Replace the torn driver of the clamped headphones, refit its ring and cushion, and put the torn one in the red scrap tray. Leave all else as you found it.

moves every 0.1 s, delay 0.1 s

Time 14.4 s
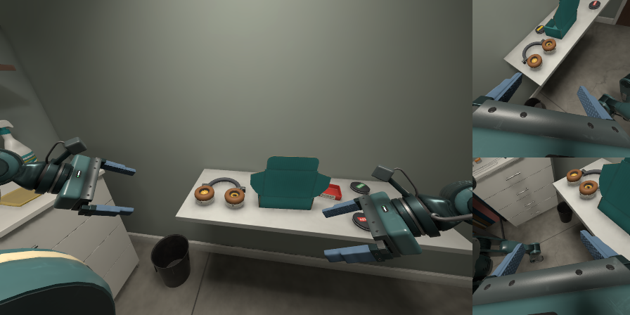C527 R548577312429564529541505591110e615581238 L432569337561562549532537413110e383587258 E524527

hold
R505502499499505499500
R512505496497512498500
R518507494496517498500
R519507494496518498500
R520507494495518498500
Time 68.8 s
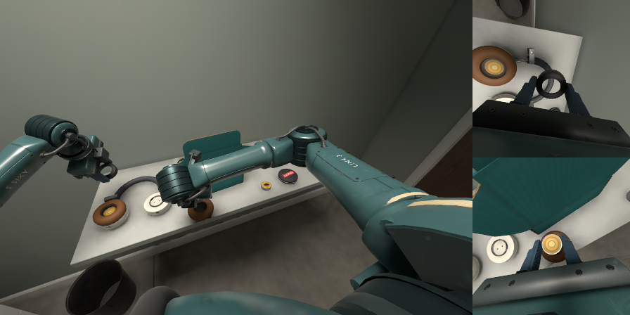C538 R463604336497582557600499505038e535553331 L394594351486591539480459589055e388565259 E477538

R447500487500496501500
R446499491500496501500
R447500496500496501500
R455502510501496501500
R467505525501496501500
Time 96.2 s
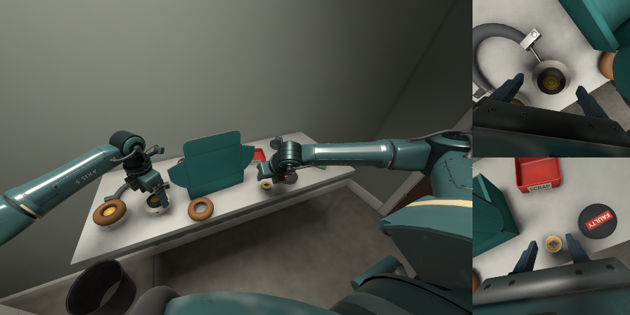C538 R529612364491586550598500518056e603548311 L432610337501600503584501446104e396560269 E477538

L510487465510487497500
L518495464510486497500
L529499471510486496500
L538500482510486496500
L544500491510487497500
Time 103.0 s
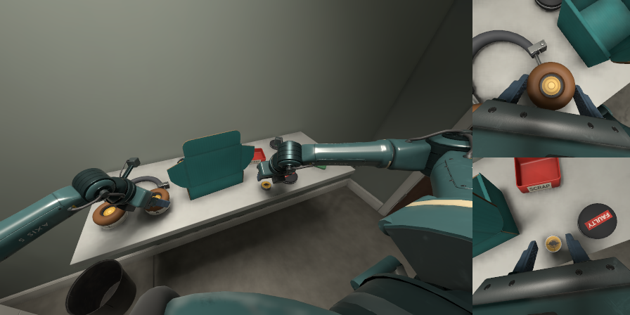C538 R529612364491586550598500518056e603548311 L432616339520586546592500460087e382570249 E477538

hold
hold
hold
L500500500500500500500
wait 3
L500500500500500500523
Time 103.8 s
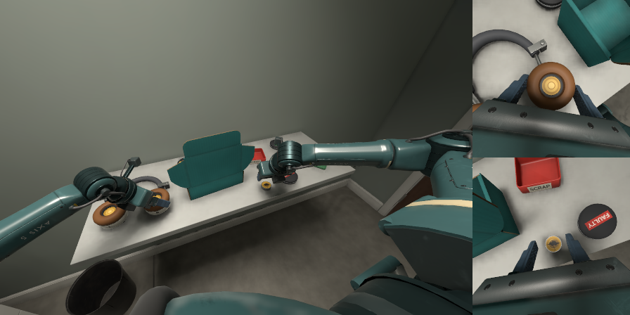C538 R529612364491586550598500518056e603547311 L432617339520587545592500460087e383570249 E477538

hold
hold
hold
R500501500 L500500499
R500508500 L500492499
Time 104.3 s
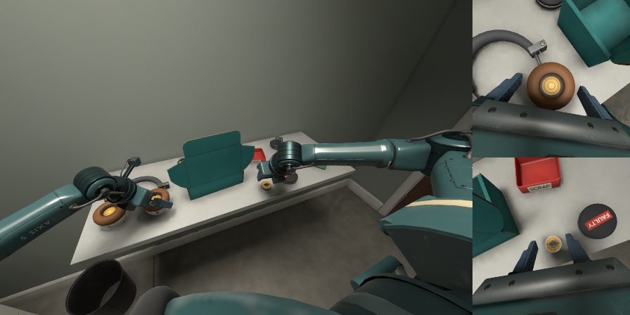C538 R529612364491586550598500518056e603548311 L432616339520587545592500460110e383570249 E477538

R500517501 L500481499
R500521501 L498471495
R500519500 L495466488
R500512499 L491468479
R500505499 L489474472
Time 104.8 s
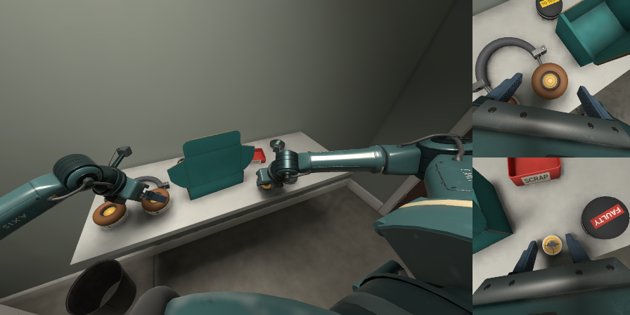C538 R529621364491586550598500518056e602551312 L430602334520587545592500460110e379564246 E477538

L489482473
L491487480
L495493489
hold
hold
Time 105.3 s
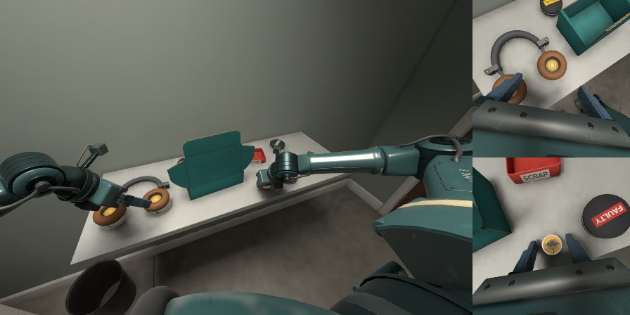C538 R529621364491586550598500518056e602551312 L426596325520587545592500460110e374561239 E477538

L500500500
hold
R500500500500500500478 L500500500
hold
hold
hold
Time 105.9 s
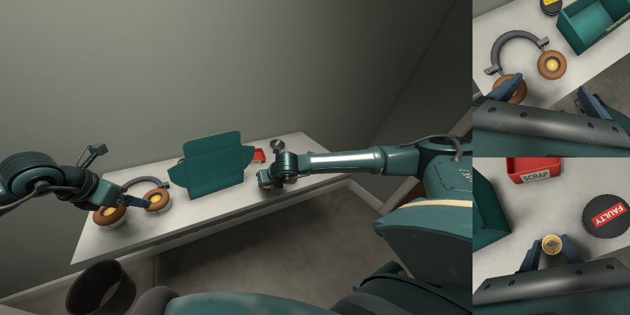C538 R529621364491586550598500518039e602551312 L426596325520587545592500460110e374560239 E477538

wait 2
R500496500
R500485500500499500500
R500473502500497500500
R502462504500494500500
R508462512500492500500
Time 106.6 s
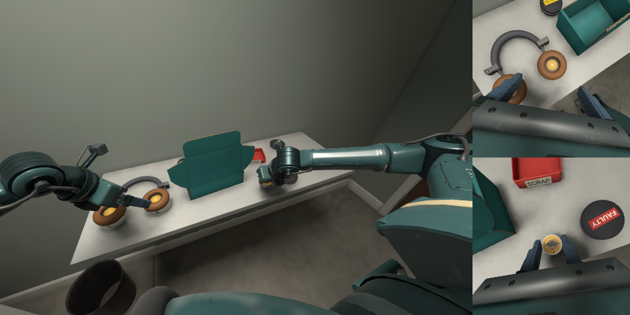C538 R529613365489586549598500521038e604547310 L426596325520587545592500460110e374560239 E477538

R517474526500491500500
R524489538500491500500
R525497544500491500500
R517499546500491500500
R501499548501491500500e482500518
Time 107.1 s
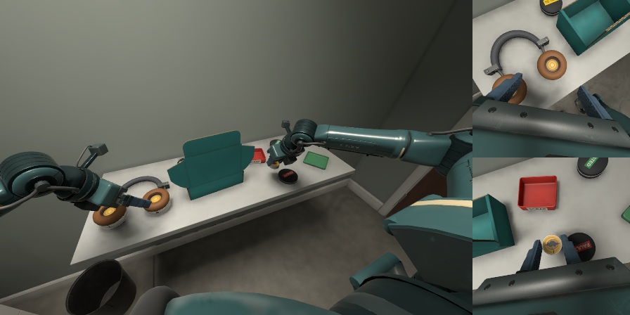C538 R538604379482587547594500535038e607545307 L426596325520587545592500460110e374560239 E477538

R485500546501491500500e471501527
R471500541501491499500e464500530
R463501535501491499500e459503530
R459503531501491500500
R464509526500492500500
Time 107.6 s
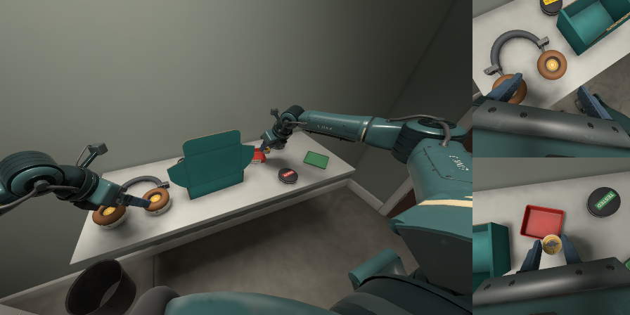C538 R530603402475586544586500550038e592545320 L426596325520587545592500460110e374560239 E477538

R476516517500495500500
R487517508501497500500
R495511502
hold
hold
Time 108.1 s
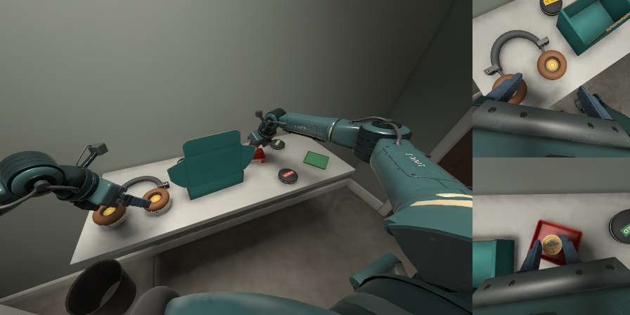C538 R519609410471586542582500558038e579549327 L426596325520587545592500460110e374560239 E477538

R501509501
R502517503
R501521503
R500519502
R500516500
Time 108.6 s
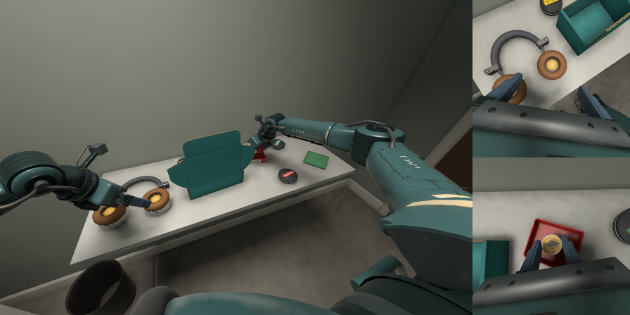C538 R519615411471586542582500558038e577552327 L426596325520587545592500460110e374560239 E477538

R500512500
hold
R500502500
hold
hold
R500500500
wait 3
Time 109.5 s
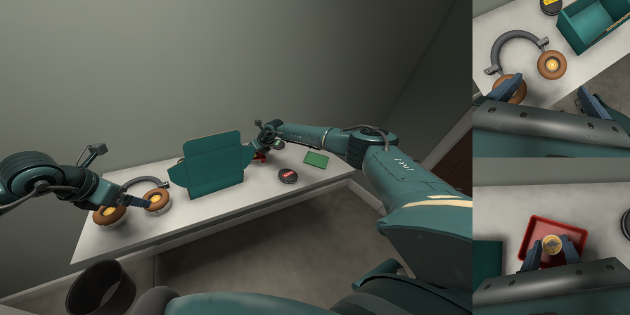C538 R519620411471586542582500558038e576554327 L426596325520587545592500460110e374560239 E477538

R500500500500500500510
hold
hold
hold
R500496500
R500487500
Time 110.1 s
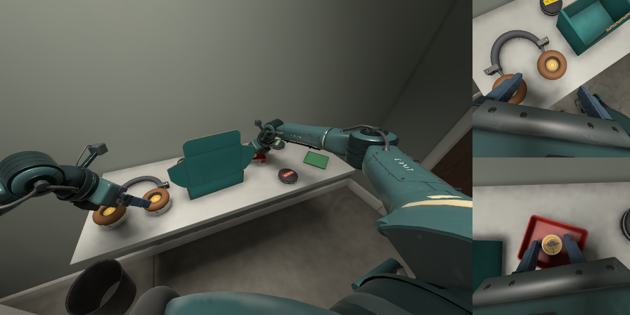C538 R519620411471586542582500558048e576554327 L426596325520587545592500460110e374560239 E477538

R500478500
R500475499
R500478500
R501488500
hold
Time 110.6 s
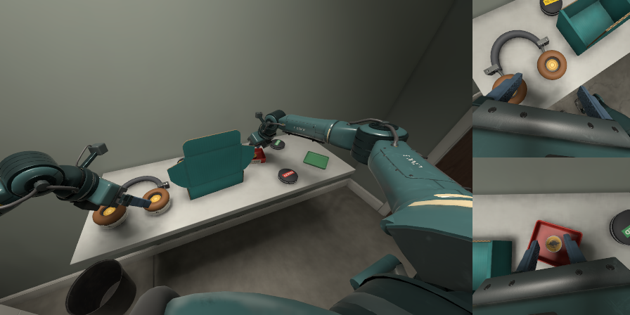C538 R519609411471586542582500557048e579550327 L426596325520587545592500460110e374560239 E477538

hold
hold
R505495495499500500540
R512488489499500500540
R520481484500500500540
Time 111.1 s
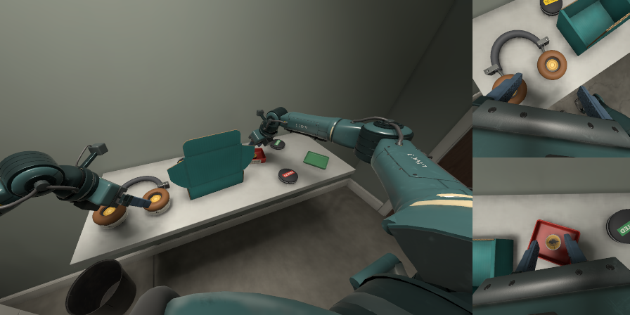C538 R522607408471586541582500557059e582548326 L426596325520587545592500460110e374560239 E477538

R524478481500500500540
R521480483500500500540
R515485487500500500533
R507492493
hold
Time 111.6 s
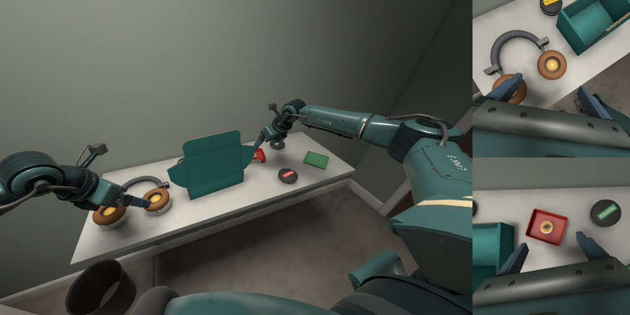C538 R530598401471586542582500557099e593545320 L426596325520587545592500460110e374560239 E477538

hold
hold
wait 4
R501500500
hold
hold
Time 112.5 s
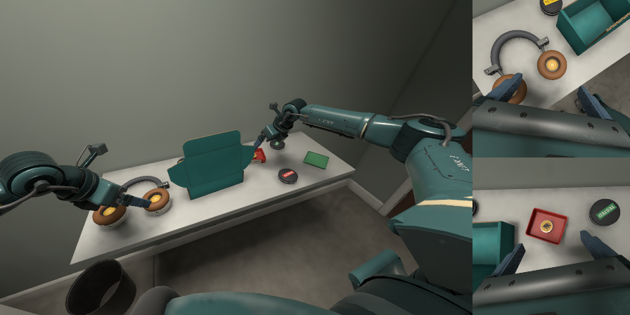C538 R531598401471586541582500557110e594545319 L426596325520587545592500460110e374560239 E477538

hold
hold
hold
hold
hold
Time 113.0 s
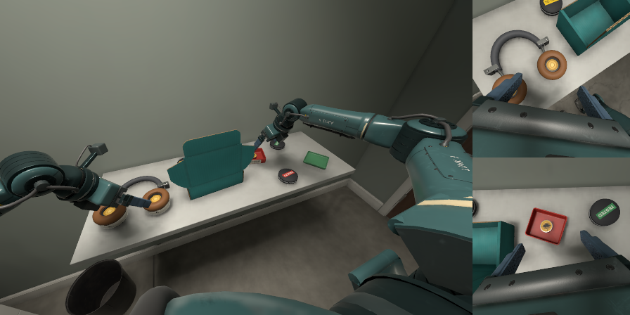C538 R531598401471586541582500557110e594545319 L426596325520587545592500460110e374560239 E477538

done
